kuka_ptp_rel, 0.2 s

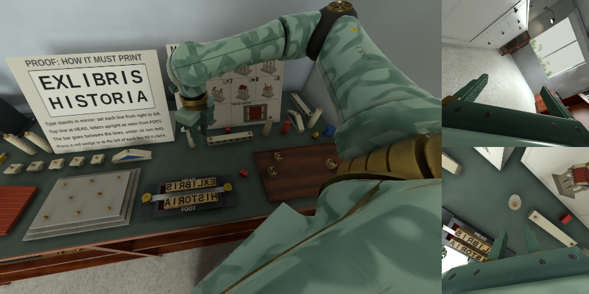R joints 121 45 -108 115 128 -96 74, 478 -192 889, -1 0 -100, 38 -92 0, 34. L joints -9 -4 40 55 -19 -114 48, -117 441 521, -93 37 -8, 21 67 71, 110. Torso joints 206. Base. Head -38 51. Camera 187 -47 1232, 49 -39 -78, -62 -79 0

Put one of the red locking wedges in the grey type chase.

R: PTP_REL {A1 -2.51, A2 7.26, A3 2.72, A4 -2.56, A5 0.27, A6 -4.62, A7 -21.87}
L: PTP_REL {A1 0.04, A2 0.05, A3 -0.01, A4 -0.10, A5 0.01, A6 0.02, A7 -0.01}
